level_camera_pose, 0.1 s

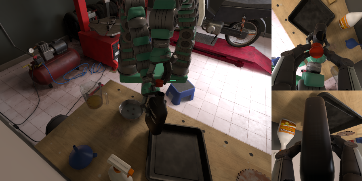R 108 569 402, 21 60 -77, 94 10 33, 49, tips 0 -34 145, 12 33 146, -12 33 146. L 110 417 458, 3 96 -29, -88 -11 -47, 30, tips 0 24 145, 12 -22 146, -12 -22 146. Camera 740, 2 72 69, 100 -2 0
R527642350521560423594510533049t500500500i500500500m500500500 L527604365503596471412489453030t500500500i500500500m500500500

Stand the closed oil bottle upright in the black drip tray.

R530642351522560423593510534034t500531489i500475493m500475493 L528604365503596471412489453015t500471488i500525489m500526489
